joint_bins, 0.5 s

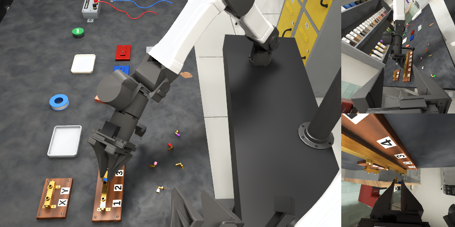R joints 45 45 86 -8 73 -10, 463 154 64, 37 77 -53, -90 44 0, 16. L joints -43 -5 141 66 13 24, 276 268 215, 60 -77 -21, -66 -33 -68, 75. Camera 305 514 696, 3 -66 -75, -100 -6 1

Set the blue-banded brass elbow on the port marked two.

128 130 128 128 128 128 51 128 128 128 128 128 128 255
